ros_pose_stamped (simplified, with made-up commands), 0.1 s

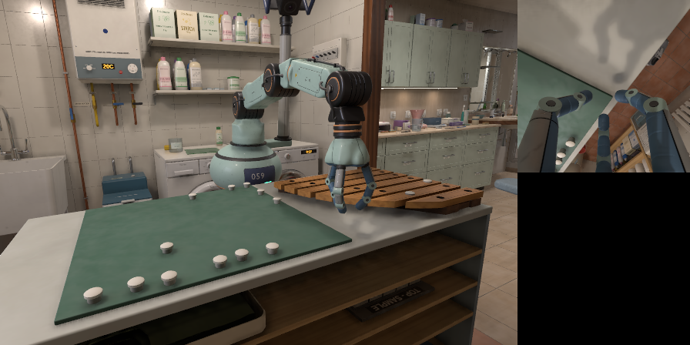R 712 -83 76, 4 -1 -100, 100 0 4, 39, tips 0 -28 147, 24 14 147, -24 14 147. Base. Camera 1203 -534 294, -88 42 -21, 43 90 -3
pose: {position: {x: 0.7118, y: -0.0832, z: 0.0763}, orientation: {x: 0.706, y: 0.708, z: 0.013, w: 0.019}}
gripper: {position: 0.0393}
thumb: {thumb_x: 0.0000, thumb_y: -0.0278, thumb_z: 0.1469}
index: {index_x: 0.0239, index_y: 0.0138, index_z: 0.1470}
middle: {middle_x: -0.0239, middle_y: 0.0140, middle_z: 0.1466}
base: {forward: 0.0000, left: 0.0000, turn_left: 0.000}

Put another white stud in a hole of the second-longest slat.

pose: {position: {x: 0.7117, y: -0.0829, z: 0.0762}, orientation: {x: 0.706, y: 0.708, z: 0.012, w: 0.019}}
gripper: {position: 0.0395}
thumb: {thumb_x: 0.0000, thumb_y: -0.0275, thumb_z: 0.1468}
index: {index_x: 0.0239, index_y: 0.0140, index_z: 0.1469}
middle: {middle_x: -0.0240, middle_y: 0.0139, middle_z: 0.1462}
base: {forward: 0.0000, left: -0.0030, turn_left: 0.000}
